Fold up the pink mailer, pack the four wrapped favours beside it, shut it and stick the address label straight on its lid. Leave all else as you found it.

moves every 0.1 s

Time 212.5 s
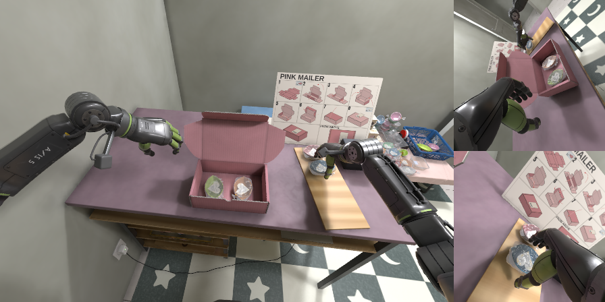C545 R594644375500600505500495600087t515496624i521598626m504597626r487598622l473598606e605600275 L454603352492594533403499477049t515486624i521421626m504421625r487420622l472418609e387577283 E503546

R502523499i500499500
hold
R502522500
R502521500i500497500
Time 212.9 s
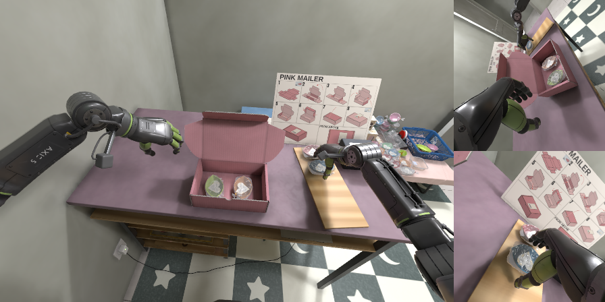C545 R595644377499600509500491600087t515496624i521598625m504597626r487598622l473598606e605601275 L454603353492594533403499477049t515486624i521421626m504421625r487420622l472418609e388578285 E503546

R502521499493500499500
Rt500512500i500487500m500489500r500488500l500493503
R502521500i500485501m500488500
Rt500511500i500484501m500488500r500489500l500492503
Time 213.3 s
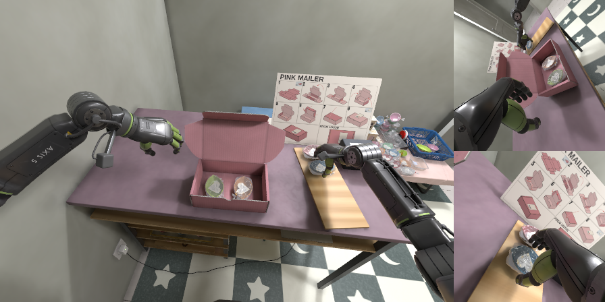C545 R595645377499599510500490599070t515505625i521591624m504587626r487589622l473593608e605601275 L454603353492594533403499477049t515486624i521421626m504421625r487420622l472418609e388578285 E503546

R501521498t500510500i500485501m500488500r500488500l500490501
R501506504t500501500i500499500m500500499r500493500l500491501
Rt500507500i500500499
Rt501512500i500499500m500503499
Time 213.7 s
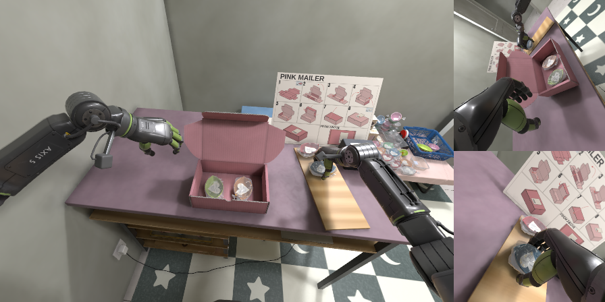C545 R594649375500600503500497600063t515504624i521582625m504583625r487579622l473582610e604601275 L454603352492594533403499477049t515486624i521421626m504421625r487420622l472418609e387577283 E503546

Rt501515500i500495500m500498500r500499500l500498500
Ri500494500m500496500r500498500l500498500
R501500501i500493500l500497500
R500491500t501514500m500497500r500498500
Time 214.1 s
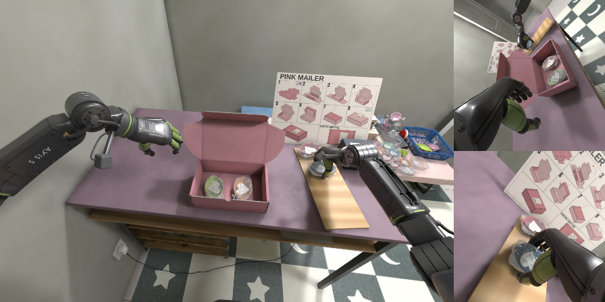C545 R594649375500600502500498600060t515507624i521581625m504582625r487578622l473580610e604601275 L454603352492594533403499477049t515486624i521421626m504421625r487420622l472418609e387577283 E503546

R500480499501499499500t500512499i500492499
R500471497m500496499e515490494
R497469487501497499500i499491499m500495499
R492470473501494497500
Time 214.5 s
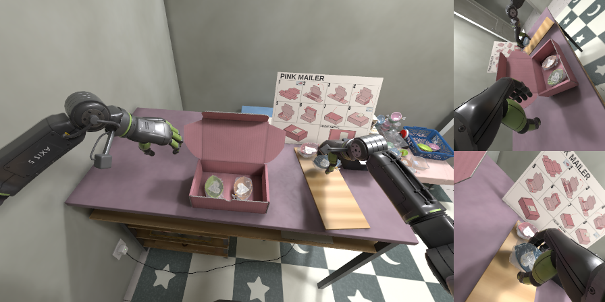C545 R593637371502600504498496600058t515509624i521581625m504583625r487577622l473579610e609598272 L454603352492594533403499477049t515486624i521421626m504421625r487420622l472418609e387577283 E503546

R487474459501491495500
R484479450502489495500
R480484451502486495500
R473488458501484495500
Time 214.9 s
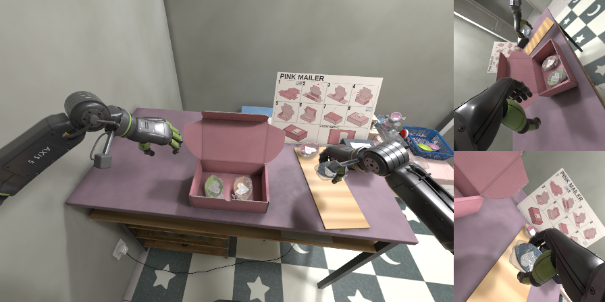C545 R586626352509599509481493598058t515509624i521581625m504582625r487577622l473579610e620594258 L454602352492594533403499477049t515486624i521421626m504421625r487420622l472418609e386577283 E503546

R464492470500481497500
R455496484499477498500
R449499494499474499500
R445501500499472500500
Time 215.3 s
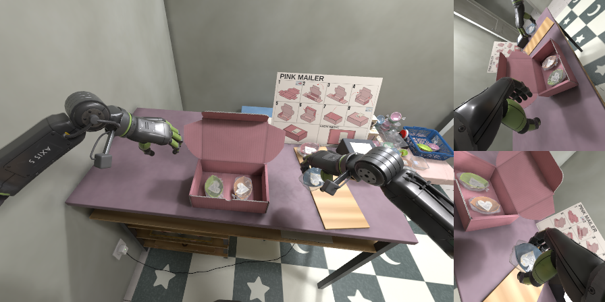C545 R567623343510599512450495586058t515509624i521581625m504582625r487577622l473579610e620594259 L454603352492594533403499477049t515486624i521421626m504421625r487420622l472418609e387577283 E503546

R444502502499472500500
R444502502499472500500
R444502502499475500500
R443503505499478500500
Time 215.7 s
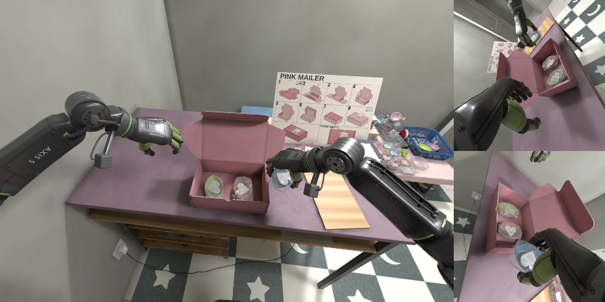C545 R542624343506599514420496559058t515509624i521581625m504582625r487577622l473579610e610598272 L454603352492594533403499477049t515486624i521421626m504421625r487420622l472418609e387577283 E503546

R442505508499483500500
R442506510500488500500
R442507512500492500500
R442508513500494501500
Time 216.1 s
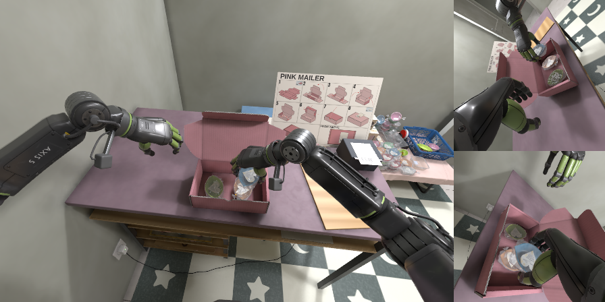C545 R516625347504599514409498542058t515509624i521581625m504582625r487577622l473579610e592600286 L454603352492594533403499477049t515486624i521421626m504421625r487420622l472418609e387577283 E503546

R442509514500495501500
R442508514501496500500
R455506511501497500500
R479504505
